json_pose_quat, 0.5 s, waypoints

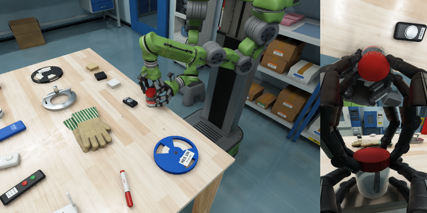R 537 -31 35, 98 -11 -18, -11 -99 -1, 59, tips 19 -40 147, 18 35 145, -18 39 146, -18 -43 148. L 542 -30 75, -1 0 -100, 25 -97 0, 45, tips 20 30 146, 18 -31 146, -18 -31 146, -18 30 145. Camera 1044 635 694, -49 -58 -65, -77 64 0
{"right": {"position": [0.537, -0.031, 0.035], "rotation": [0.034, 0.765, -0.046, 0.641], "gripper": 0.059, "thumb": [0.019, -0.040, 0.147], "index": [0.018, 0.035, 0.145], "middle": [-0.018, 0.039, 0.146], "ring": [-0.018, -0.043, 0.148]}, "left": {"position": [0.542, -0.030, 0.075], "rotation": [0.001, 0.992, 0.124, -0.003], "gripper": 0.045, "thumb": [0.020, 0.030, 0.146], "index": [0.018, -0.031, 0.146], "middle": [-0.018, -0.031, 0.146], "ring": [-0.018, 0.030, 0.145]}}

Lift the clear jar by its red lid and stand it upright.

{"right": {"position": [0.493, -0.029, 0.049], "rotation": [0.033, 0.765, -0.045, 0.641], "gripper": 0.101, "thumb": [0.018, -0.059, 0.147], "index": [0.018, 0.058, 0.146], "middle": [-0.018, 0.058, 0.147], "ring": [-0.018, -0.059, 0.147]}, "left": {"position": [0.544, -0.024, 0.095], "rotation": [0.001, 0.992, 0.123, -0.003], "gripper": 0.030, "thumb": [0.018, 0.003, 0.136], "index": [0.021, 0.011, 0.127], "middle": [-0.016, 0.011, 0.127], "ring": [-0.016, -0.010, 0.127]}}
